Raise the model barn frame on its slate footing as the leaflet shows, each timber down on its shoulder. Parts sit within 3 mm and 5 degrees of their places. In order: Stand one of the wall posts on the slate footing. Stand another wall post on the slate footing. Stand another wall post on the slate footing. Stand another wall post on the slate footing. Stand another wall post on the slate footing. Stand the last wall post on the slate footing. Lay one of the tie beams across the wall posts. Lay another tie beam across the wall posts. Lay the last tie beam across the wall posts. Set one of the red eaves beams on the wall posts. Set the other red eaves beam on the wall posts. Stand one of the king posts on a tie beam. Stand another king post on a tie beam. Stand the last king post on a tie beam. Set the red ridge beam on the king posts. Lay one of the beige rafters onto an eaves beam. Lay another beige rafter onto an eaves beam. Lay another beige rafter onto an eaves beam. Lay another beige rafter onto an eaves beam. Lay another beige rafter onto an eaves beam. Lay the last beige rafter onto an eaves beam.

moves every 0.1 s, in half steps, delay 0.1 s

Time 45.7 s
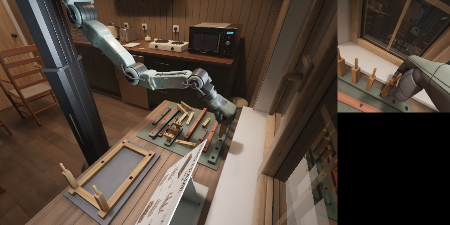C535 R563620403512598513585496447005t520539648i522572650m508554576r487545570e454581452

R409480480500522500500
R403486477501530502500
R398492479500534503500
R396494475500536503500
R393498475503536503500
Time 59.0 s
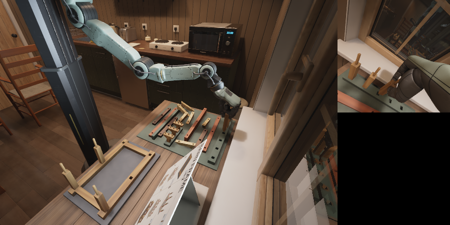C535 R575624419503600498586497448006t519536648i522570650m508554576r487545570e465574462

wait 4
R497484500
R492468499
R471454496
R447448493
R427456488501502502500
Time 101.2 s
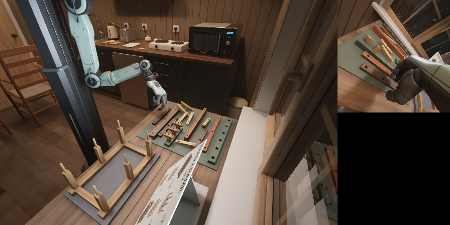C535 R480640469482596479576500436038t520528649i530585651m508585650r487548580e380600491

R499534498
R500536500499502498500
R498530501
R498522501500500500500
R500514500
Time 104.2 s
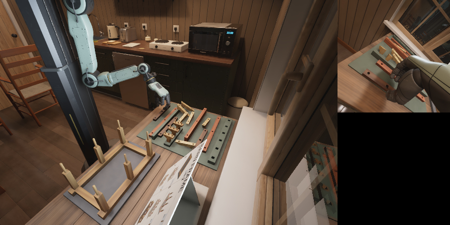C535 R486644478495600493586501450038t520528649i531584650m508585650r487548580e376600492

hold
hold
hold
R500516497500498500500t500504500i500495500m500496500
R499532496500496500500t500505500i500494500m500494500
R499538496t500505500i500494500
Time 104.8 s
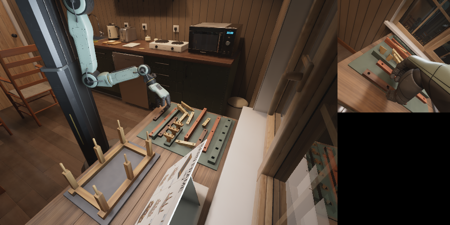C535 R486648477495600493587500451031t520531649i531581650m508581650r487548580e375600492

R500538497t500505500i500494500m500494500
R499528498t500504500i500494500m500494500
R500518500t500504500i500494500m500494500
Rt499504500i500493500m500494500
R498506501t499500500i500499500m500494500
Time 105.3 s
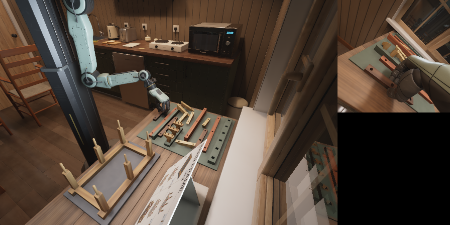C535 R487654477496600492587500451019t520535649i531573651m508573651r487548580e374600492

R498506501t501513496i499494497m500495497r500500499
Rt503526491i498488495m499490494r500500496
Rt504536486i497484494m499486492
R498502501t504534487m499485493r500500496
R498496501i497483494m499484493r500500497
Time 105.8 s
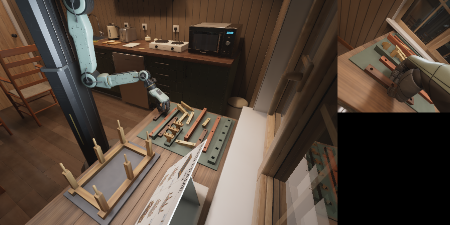C535 R487654477496600493587500451016t520537648i530572650m509572650r487549575e374600492

R499486498r500500497
R500474500r500501497
R500466500
R500468500r500501497
R500474500
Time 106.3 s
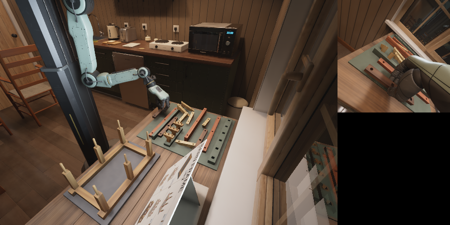C535 R486648477496600492587500451016t520537648i530572650m509572650r486550571e375600492

Rr500501497
R500496500
hold
Rr500501499
Rr500497501
hold
Rr500497502
Rr500497502
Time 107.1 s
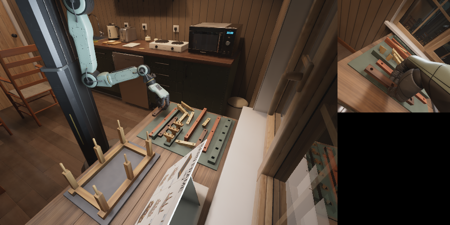C535 R486646477495600493587500451016t520537648i530572650m509572650r486548569e375600492

hold
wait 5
R500484500
R500466497
R498442491500504500500
R493424482500510500500
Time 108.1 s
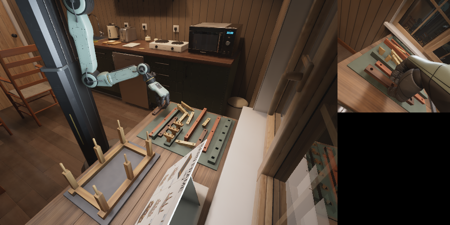C535 R486642477496600493587500451016t520537648i530572650m509572650r487545571e375600492

R486416468500516500500
R480416451500522500500
R474424435500526500500
R467436423500528503500
R463448413500530503500
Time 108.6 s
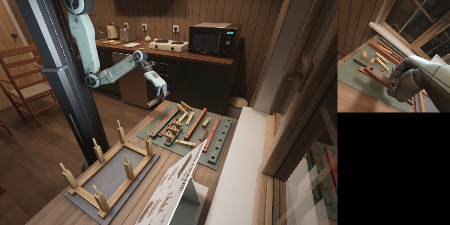C535 R482621466496600494578500438016t520537648i530572650m509572650r487545571e380600493

R462458409498530501500
R460468406497530500500
R458476404498532501500
R457482403498532501500
R459484401498530501500
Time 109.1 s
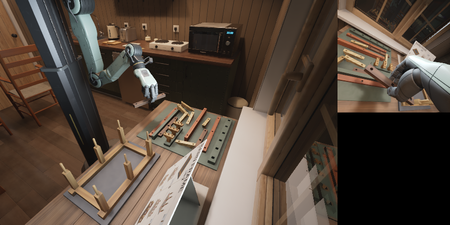C535 R470610439494600496555500417016t520537648i530572650m509572650r487545571e389601492

R457486400497530503500
R459486401496530501500
R459486401497530500500
R457484400498530501500
R457484400498530501500
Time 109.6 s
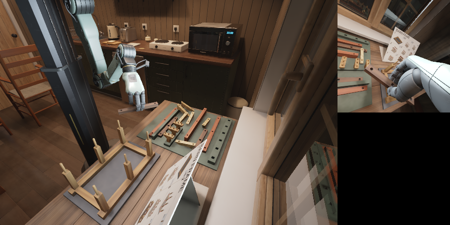C535 R458606412493600498530500405016t520537648i530572650m509572650r487545571e397600484

R459484401498530501500
R459484401497530503500
R457484403496530501500
R457484403497530500500
R457484400498532501500
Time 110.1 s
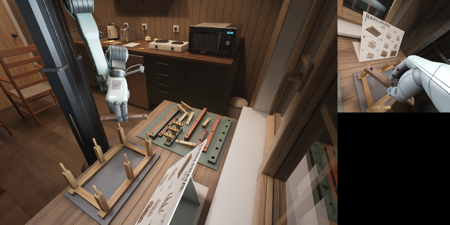C535 R447601386493600499503500400016t520537648i530572650m509572650r487545571e405596469

R457484400498532501500
R459486401497530500500
R457486403496530501500
R457486403497530503500
R456490401498530501500
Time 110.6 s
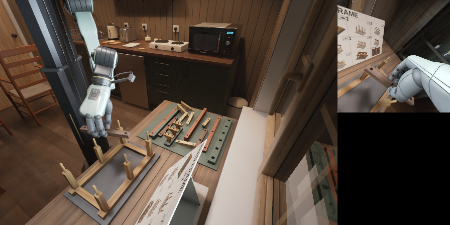C535 R435598359492600501474499403016t520537648i530572650m509572650r487545571e410589449

R457496400497528500500
R459504401497526500500
R458514407498522501500
R467534426498514501500
R477548448497506500500
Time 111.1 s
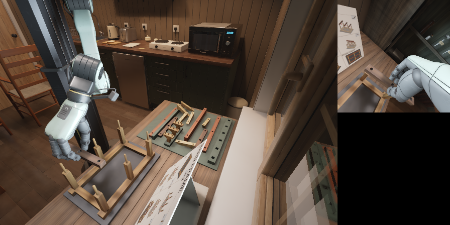C535 R424599334493600503453500412016t520537648i530572650m509572650r487545571e411578432

R489546475
R496532493
R500518500
hold
hold
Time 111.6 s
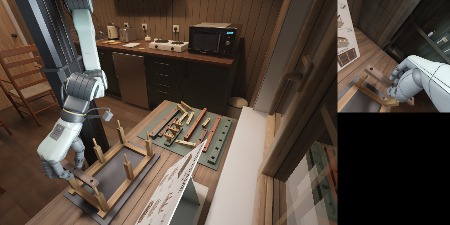C535 R422608329493600503451499413016t520537648i530572650m509572650r487545571e410579433

hold
hold
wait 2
R498504501
R498508501
R498510501
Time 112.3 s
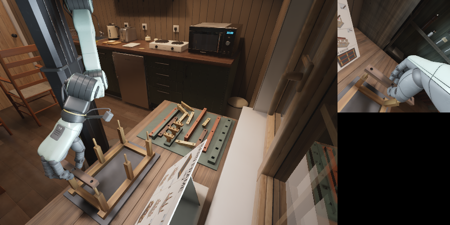C535 R422609329493600502451499413016t520537648i530572650m509572650r487545571e409579433

R501512502
R501510502
R500508500
hold
hold
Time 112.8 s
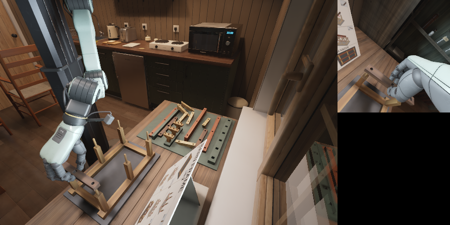C535 R422611329493600502451499413016t520537648i530572650m509572650r487545571e409580434

hold
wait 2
R500510500
R500522500
R501534502
R500538500
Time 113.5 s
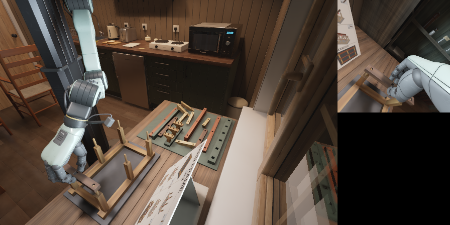C535 R422615329493600502451499413016t520537648i530572650m509572650r487545571e409580434

R498534501
R498524501
R501518502
R500512500
hold
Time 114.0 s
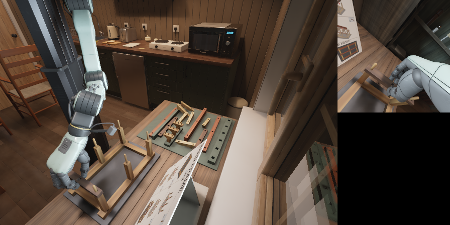C535 R422622329493600502451499413016t520537648i530572650m509572650r487545571e409581436

R498504501500502500500
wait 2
R501502502t503525492i498487496m499488495
Rt501509498i499496499m500496499
Rt500499500i500501500m500501500
hold
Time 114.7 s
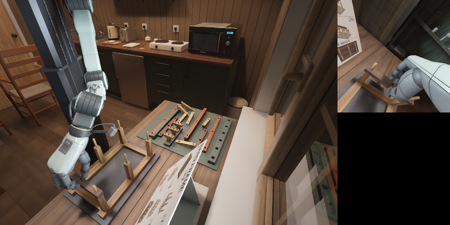C535 R422622329493600502451498413017t519536649i530572650m509573650r487545571e409581436

Ri500501500
Rt500500499m500501500
Rt500498500i500503500m500503500
R500498500t500494500i500508500m500508500r500501503
R500490500t500491500i500511499m500510499r500502505
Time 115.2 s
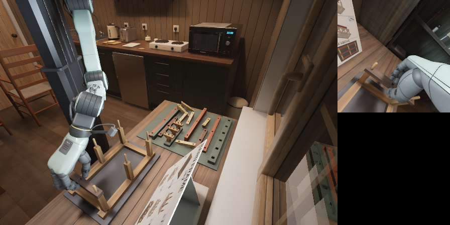C535 R422622329493600502451498413023t519534648i530576650m509576650r487545571e409581436

R500480500t500494500i501508500r500501505
R501466502r500502505
R505452503500498500500r500501504
R517436514499496498500r500501503
R536426527499492498500
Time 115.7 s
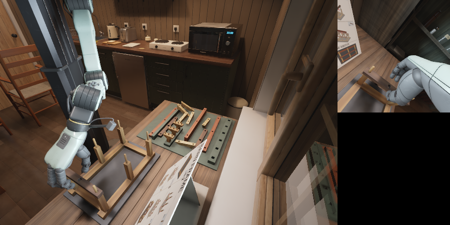C535 R423614330493600502452498413039t519527648i531585650m509585649r487548579e410581435

R557438543499488496500
R575458555498486494500
R583478564498482494500
R585492564499482493500
R585502564499482493500
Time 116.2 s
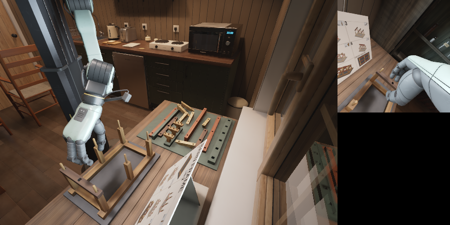C535 R441601343498600498463497407039t519527648i531585650m509585649r486548580e415584443

R585508564499482493500
R587514566501482492500
R587516563501482492500
R585518564501482492500
R585516564499482493500
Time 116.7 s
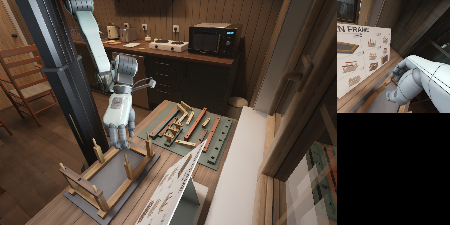C535 R465604360505600498479499402039t519527648i531585650m509585649r486548580e419588454

R584516563499482493500
R584516563501480492500
R584516563502480490500
R584516563501482492500
R584516563501482492500
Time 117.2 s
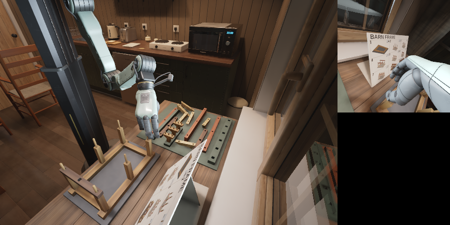C535 R487608376511599498495499400039t519527648i531585650m509585649r486548580e421590461

R584516563501482492500
R586514561501482492500
R584516563504482492500
R583520561504482492500
R583524561502482490500
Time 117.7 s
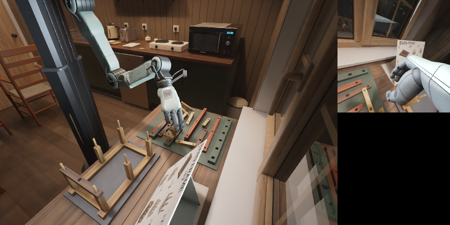C535 R513613395519598502514500401039t519527648i531585650m509585649r486548580e427590467

R582532559502482490500
R579540556502482493500
R572552552502484493500
R563564547502486493500
R544574534502490493500
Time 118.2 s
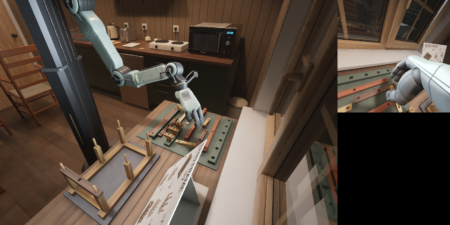C535 R535625411524597508530500405039t519527648i531585650m509585649r486548580e433588471

R527574519502494496500
R511558507500498497500
R503536500
R497518500
hold
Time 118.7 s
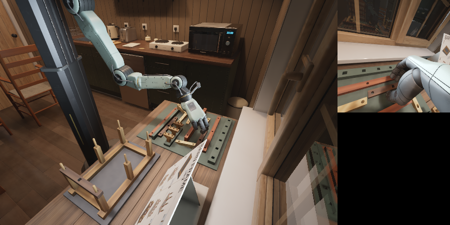C535 R540639415526596509534500406039t519527648i531585650m509585649r486548580e433588472

R499500498
hold
hold
hold
R500512500
R499524498
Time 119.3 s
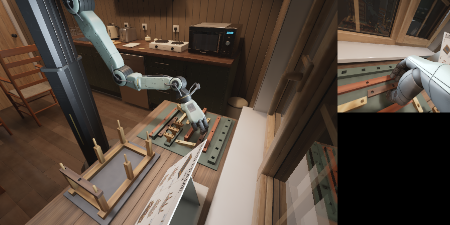C535 R540641415526596509534500406039t519527648i531585650m509585649r486548580e433588472

R499534498500498500500
R500536497
R502530499
R500522500
R500516500
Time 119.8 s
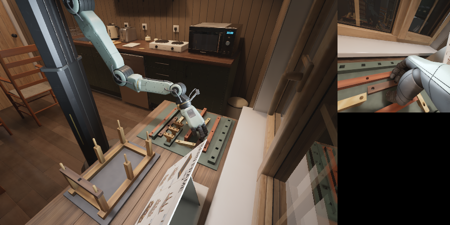C535 R540649414526596510535500406039t519527648i531585650m509585649r486548580e433588472

R498510501
R500504500
R499502498m499500501
R495502488
R492502478
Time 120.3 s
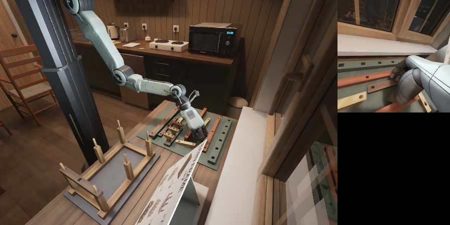C535 R540650413526596509535500406039t519527648i531585650m508584649r486548580e433588471

R487502469
R486502465m500502501
R488502463
R486502462m500503501
R486502462
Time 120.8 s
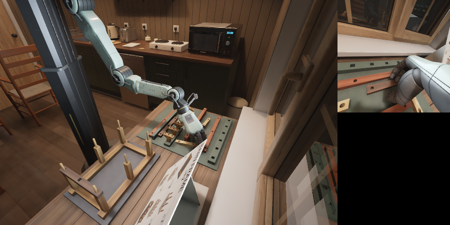C535 R537650405526596509535500406039t519527648i531585650m508583649r486548580e432588468

R486502465
R488502471m500503501
R491502476m500503501
R497502487
Rm500504501
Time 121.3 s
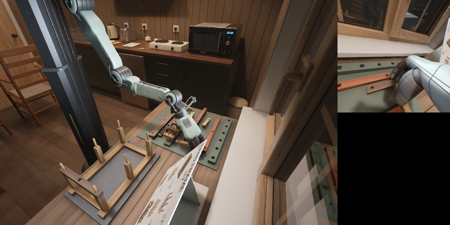C535 R534650397526596509535500406039t519527648i531585650m508584650r486548580e432587464

R502496499
R500490500
R502478499m500501500
R500470500500496503500m500498499
R502468499498486504500
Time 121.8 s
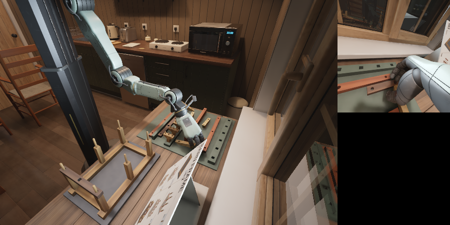C535 R534646397525596510536500407040t519527648i531585650m508587650r486548580e432587464

R502470499498478507500m500498500
R503468497495472510500
R503468495493470511500
R501470489493468511500
R499476483493468511500
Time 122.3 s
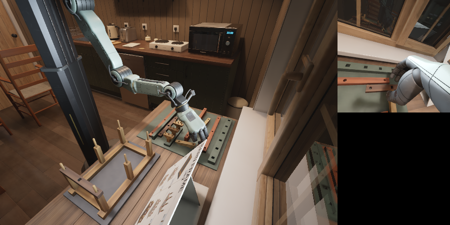C535 R534638396514599509558500419040t519527648i531585650m508585650r486548580e433585461

R496494477495470510500
R497512474494468508500
R498520476491468508500
R497522481491470508500
R497520484492474506500
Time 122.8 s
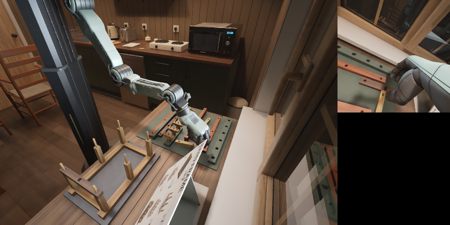C535 R532640389503600505580501440040t519527648i531585650m508585650r486548580e436580454

R497520487493478504500
R497516487494484502500
R497516490497490503500
hold
R500502500
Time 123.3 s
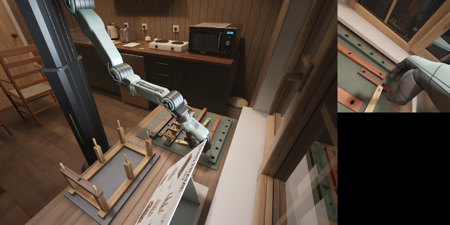C535 R532645386499600501587501451040t519527648i531585650m508585650r486548580e437578451

R500500500
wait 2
R500516500t500501500i500497500m500498500
R499532498498500501500t500504500i500494500m500495500
R499538498t500504500i500494500m500495500
R500534497499500498500t500504501i500494500m500494500
